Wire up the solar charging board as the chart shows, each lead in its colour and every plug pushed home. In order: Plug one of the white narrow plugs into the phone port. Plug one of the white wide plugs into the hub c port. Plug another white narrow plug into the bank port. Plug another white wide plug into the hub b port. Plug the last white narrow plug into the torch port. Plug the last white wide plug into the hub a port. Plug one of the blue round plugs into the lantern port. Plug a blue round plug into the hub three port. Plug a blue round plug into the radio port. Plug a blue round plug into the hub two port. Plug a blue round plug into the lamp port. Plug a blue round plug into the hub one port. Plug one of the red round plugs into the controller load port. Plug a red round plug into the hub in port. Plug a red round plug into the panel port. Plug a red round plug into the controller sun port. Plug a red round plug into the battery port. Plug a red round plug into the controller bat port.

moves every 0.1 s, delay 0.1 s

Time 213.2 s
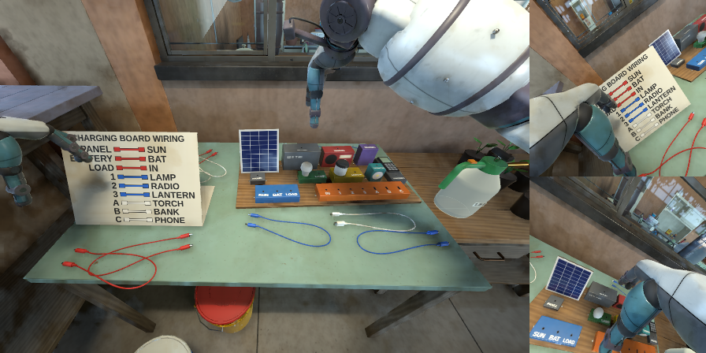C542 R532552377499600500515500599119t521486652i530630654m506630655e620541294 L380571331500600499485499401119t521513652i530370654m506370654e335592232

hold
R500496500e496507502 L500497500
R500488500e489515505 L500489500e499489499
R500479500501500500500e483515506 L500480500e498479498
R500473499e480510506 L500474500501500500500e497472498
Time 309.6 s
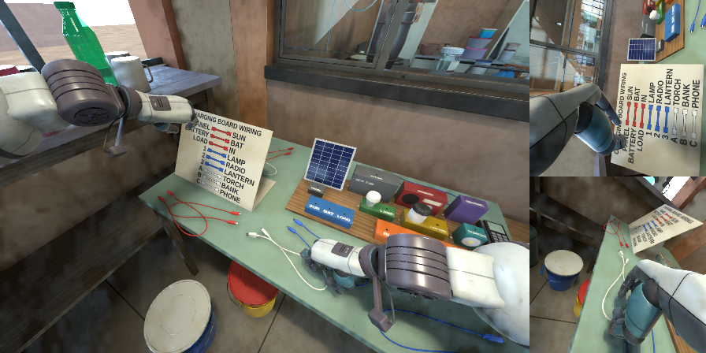C542 R535632300500600500433500574011t524536633i526581636m509554593e658564235 L437567381480569570409513462011t521464653i523420655m509446593e332535266

R500483502
R500494501
hold
hold
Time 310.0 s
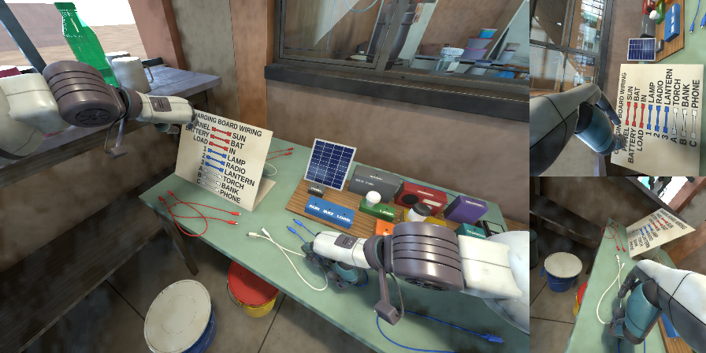C542 R535627300500600500433500574011t524536633i526581636m509554593e659560236 L437567382480569570409513462011t521464653i523420655m509446593e332535266

hold
hold
R500500500500499500500t500501500i500499500 L501500499
R497497501500495500500t500502499i500498499 L510500494500503500500
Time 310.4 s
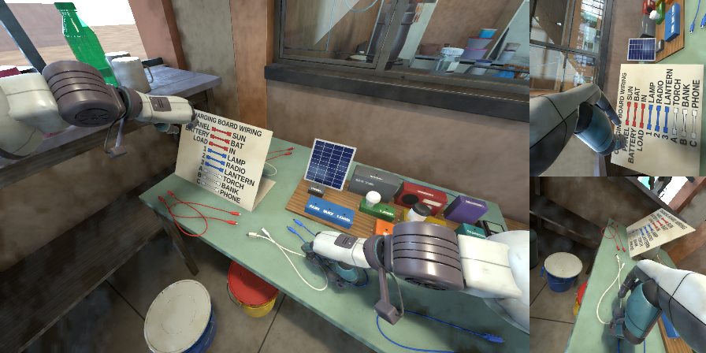C542 R535627300500600500433500574011t524536633i526581636m509554593e659560236 L437567382480569570409513462011t521464653i523420655m509446593e332535266

R495492503500490500500t500504499i500496499m500500497 L521500488501506501500
R492488505500486500500t500501500i500499500m500500499 L532500482501509501500
R491488506500484500500t500502499i500498499m500500498 L537500479500511500500
R488489507500482501500t500499501i500501501m500500502 L541500476499513500500
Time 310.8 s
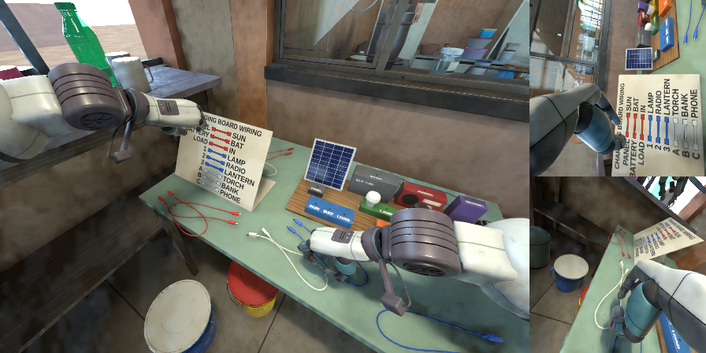C542 R533623302500600500423500563008t524538633i526578635m509554591e659559239 L446567376486568572405512470011t521464653i523420655m509446593e333536268

R486490508499481501500 L542500476500513500500
R484493510499481500500i500501501e490493528 L543501475500513500500
R484496510500482500500 L542501476500513499500e508495516
R483500510500482500500 L539501478500513499500
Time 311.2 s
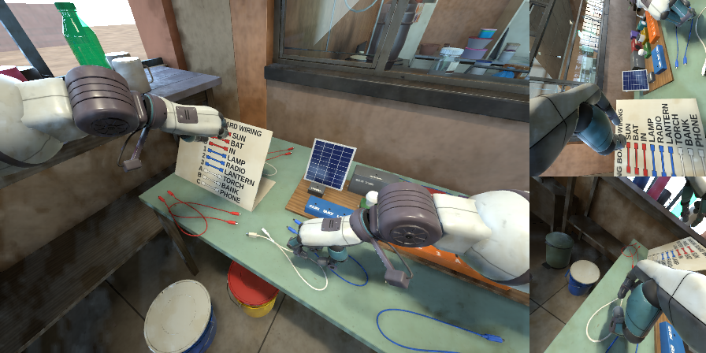C542 R527620305500600500409500541008t524538633i526579636m509554593e656556247 L464567366499568573401512488011t521464653i523420655m509446593e336535274

R484503509499481500500 L536500480500512500500
R486507508499481500500 L532500482499510500500
R488511507500482500500 L528500485499509500500
R492513505500484500500 L523500487500507500500
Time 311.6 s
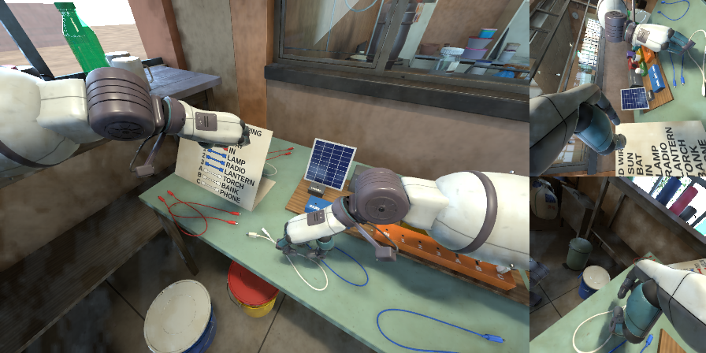C542 R521621309500600499401500515009t524538633i526579636m509554593e650556259 L479567358510568572401512503011t521464653i523420655m509446593e340533280

R495514503500486500500 L518500489500506500500
R497516501500490500500e493506509 L510500493
R497517501500494500500e494506507 L504500498
R498511501500497500500e497503504
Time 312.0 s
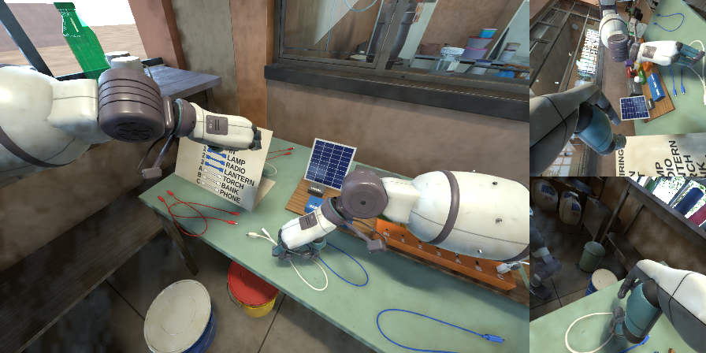C542 R519627310500600500400500497009t524538633i526579636m509554593e646560264 L485567354515568571401512509011t521464653i523420655m509446593e343533285

hold
hold
hold
hold
R500506501500501501500
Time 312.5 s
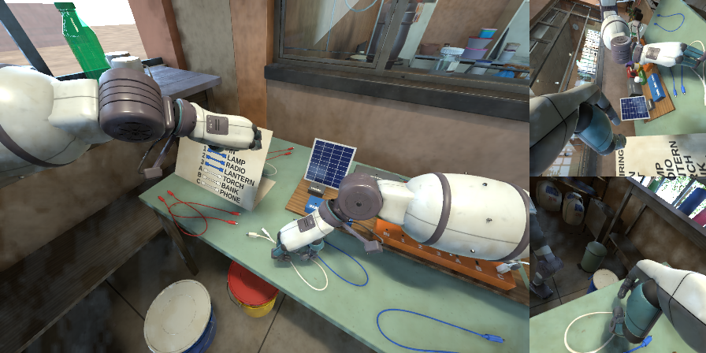C542 R519629310500600500400500496009t524538633i526579636m509554593e645561266 L485567354515569571401512510011t521464653i523420655m509446593e343533285

R501513501 L500500500
R502518501500501501500
R502519501501501501500
R501519501501501501500
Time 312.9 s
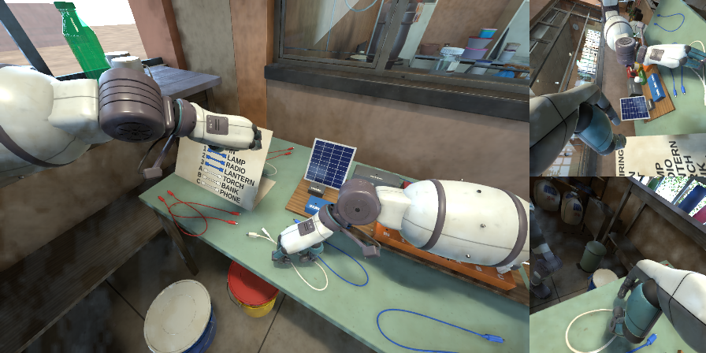C542 R519634310499600500400499497009t524538633i526579636m509554593e645563265 L485567354515569571401512510011t521464653i523420655m509446593e343533285

R500518500500501501500
R500515500
R500512500
R500509500
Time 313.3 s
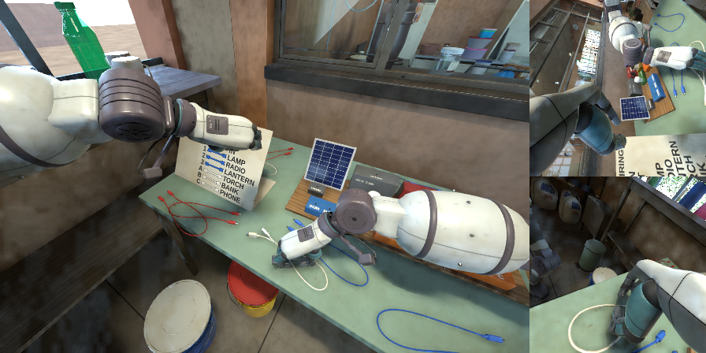C542 R519641310498600500400498498009t524538633i526579636m509554593e645567263 L485567354515569571401512510011t521464653i523420655m509446593e343533285

R500506500
R500503500
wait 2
R501505500t500504500i500497500
R501507500t500505500i500495500
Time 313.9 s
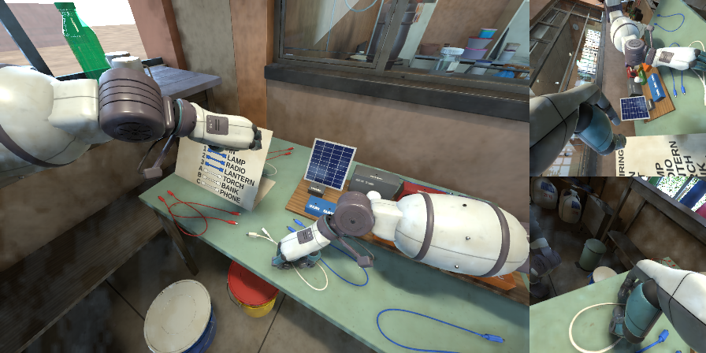C542 R519643311497600500400497498008t524538633i526578635m509554593e645568263 L485567354515569571401512510011t521464653i523420655m509446593e343533285

R501508500500500501500e500501499
R501507500i500496501
Ri500497501
Rt500502501i500497501
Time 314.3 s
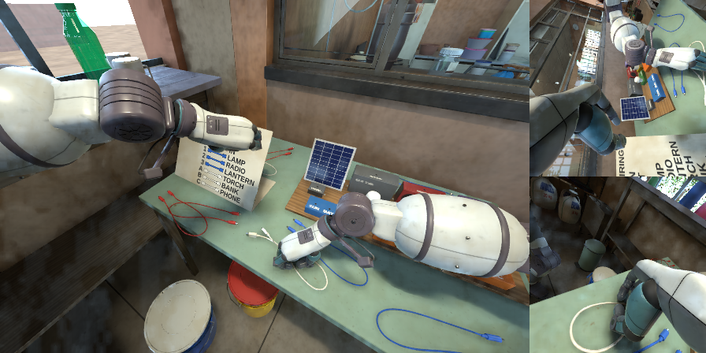C542 R519643311497600500400497498001t524542632i527573634m509554593e645568263 L485567354515568571401512510011t521464653i523420655m509446593e343533285

Rt500502501i500497501
Rt500503501i500497501
Ri500497501
Rt500503501i500497501
Rt500503501i500497502
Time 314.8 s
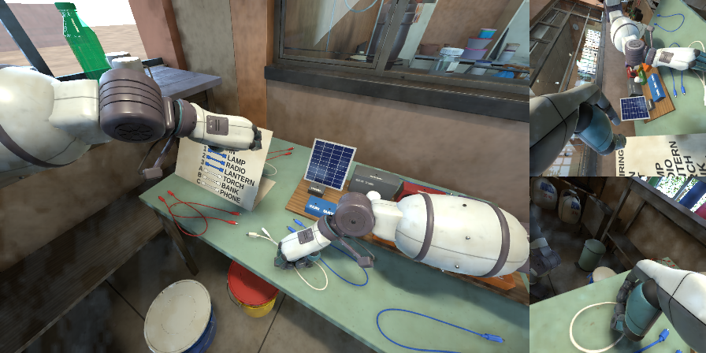C542 R519643311497600500400497498000t524545632i528569634m509554593e645568263 L485567354515568571401512510011t521464653i523420655m509446593e343533285

Rt500503501i500497502
R500505500t500503501i500497501
R501503500t500503501i500497501
R501501500t500504501i500497501
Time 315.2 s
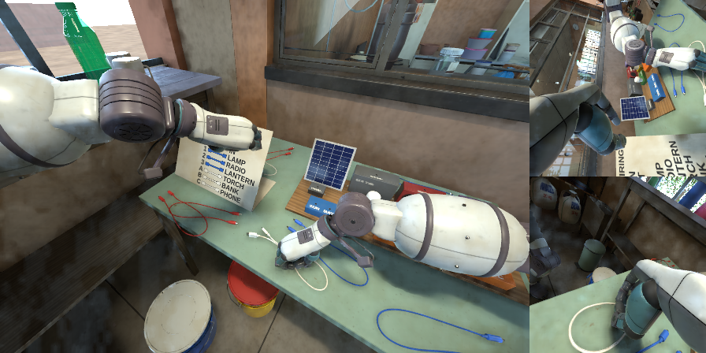C542 R519643311497600500400497498000t524547633i528565634m509554593e645568263 L485567354515568571401512510011t521464653i523420655m509446593e343533285

R501498500t500504500i500496500
R501496500t500501499i500499500
R501493500t501504498i501497498m500500498
R500488500t501506497i501495497m500499496
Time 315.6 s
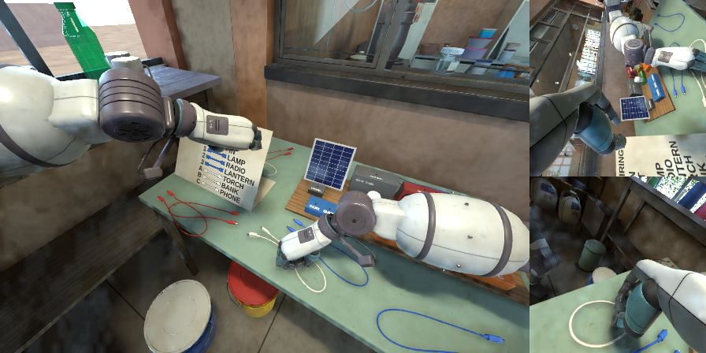C542 R519642311497600500400497498000t524548634i528565636m509554593e645567263 L485567354515569571401512510011t521464653i523420655m509446593e343533285

R500484500
R500480500m500500496
R500479500m500500496
R499485500m500500496e501491502
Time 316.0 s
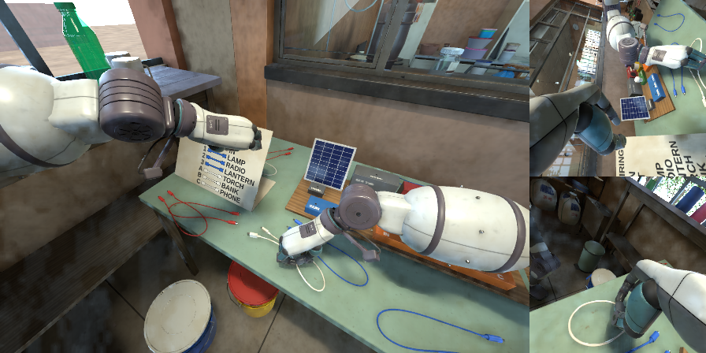C542 R519634311497600500400497498000t524549634i528565636m509554588e646564263 L485567354515569571401512510011t521464653i523420655m509446593e343533285

Rm500500496
Rm500500496
Rm500500496
hold
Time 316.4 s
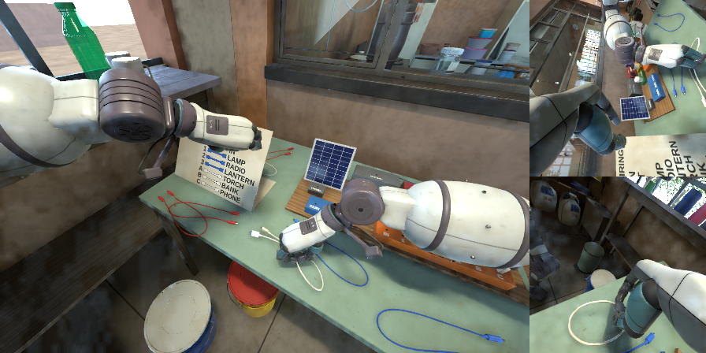C542 R519633311497600500400497498000t524549634i528565636m509554582e646563263 L485567354515569571401512510011t521464653i523420655m509446593e343533285

Rm500501498
R500499500m500501498
R503489504
R506476509m500501499
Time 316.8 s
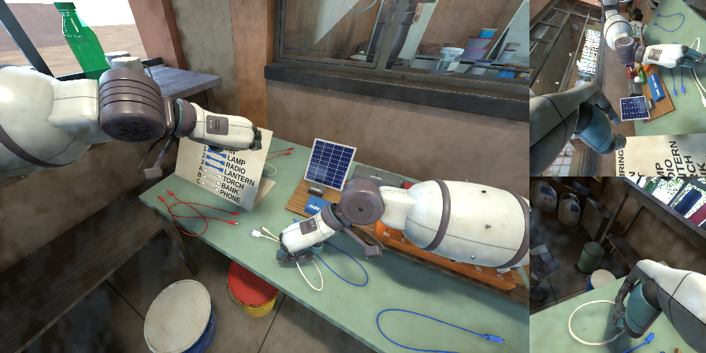C542 R519632311497600500400497498000t524549634i528565636m509555580e646563263 L485567354515569571401512510011t521464653i523420655m509446593e343533285

R509463515
R510456518e504479501
R512451519500505501500e506475497
R513449519501511502500e510475490
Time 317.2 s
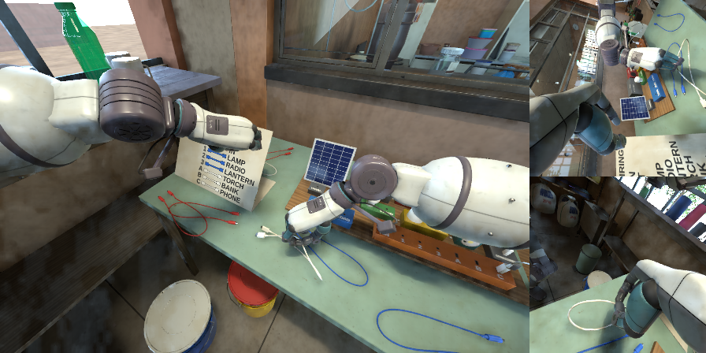C542 R523617317496600501400496498000t524549634i528565636m509556579e647557263 L485567354515568571401512510011t521464653i523420655m509446593e343533285

R513449517502516503500e511478485
R513448515502518503500e512477483
R513447512502519503500e511477482
R513446510503520503500e511477480
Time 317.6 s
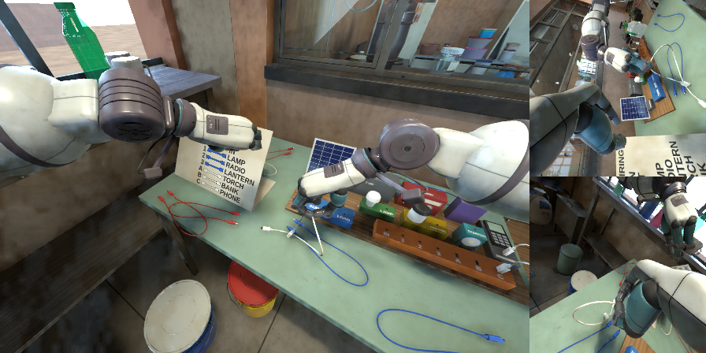C542 R528595324493600504402492521000t524549634i528565636m509556579e652547258 L485567354515569571401512510011t521464653i523420655m509446593e343533285

R512446506503519503500e511477480
R512447504503519503500e510477480 Le499498500
R512446501502519503500e509480481
R512444500503519504500e508478480
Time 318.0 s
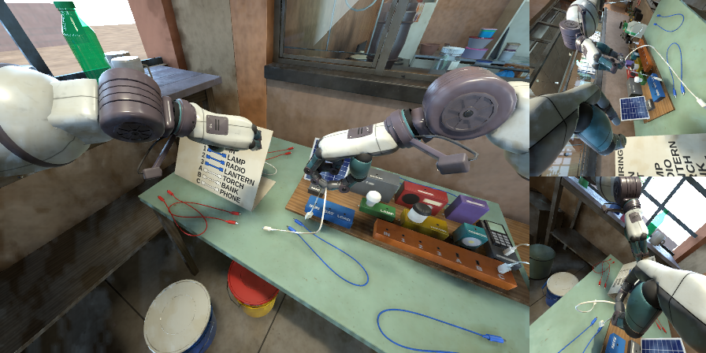C542 R533573326491599510412487546000t524549634i528565636m509556579e656538249 L485567354515568571401512510011t521464653i523420655m509446593e343533285

R512447497502519503500e506478483
R512446496503519503500e505480484
R511445494503519503500e503479486
R512446493502519503500e502479488
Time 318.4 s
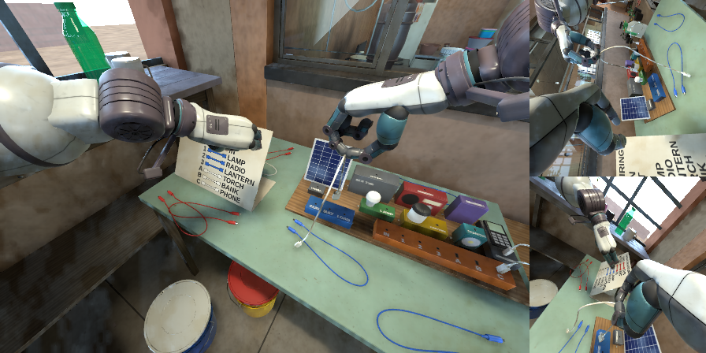C542 R539548325489598517431480570000t524549634i528565636m509556579e659527241 L485567354515569571401512510011t521464653i523420655m509446593e343532285

R512446492502519503500e500477490
R512446492503519503500e498477493
R511447492503519503500e497476495
R511446492502519502500
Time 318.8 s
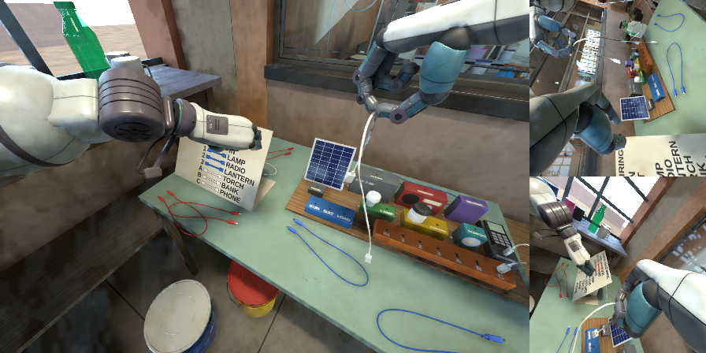C542 R543528322490597522450476583000t524549634i528565636m509556579e659521237 L485567354515569571401512510011t521464653i523420655m509446593e343533285

R510450493502518502500
R509454494502516502500
R507462495502514502500
R507467495501512501500e494479502
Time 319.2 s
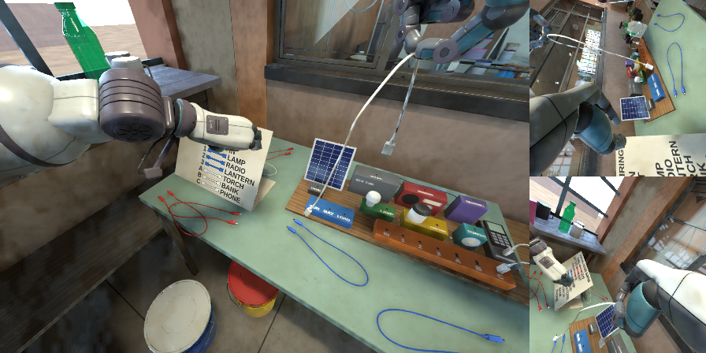C542 R547509319492596527473471592000t524549634i528565636m509556579e657511237 L485567354515569571401512510011t521464653i523420655m509446593e343532285

R504479497501507500500
hold
hold
hold
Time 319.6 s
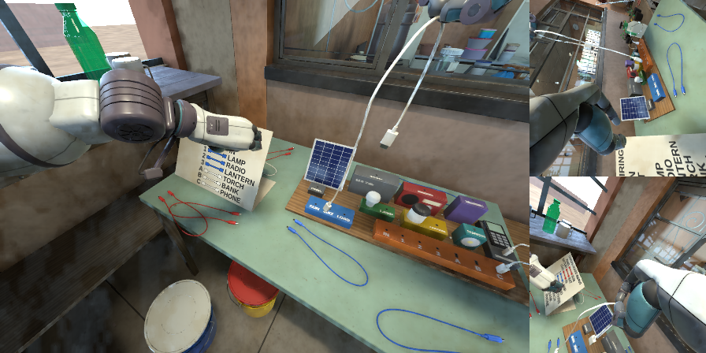C542 R549502318494595529481470594000t524549634i528565636m509556579e656506238 L485567354515569571401512510011t521464653i523420655m509446593e343533285

hold
hold
hold
hold
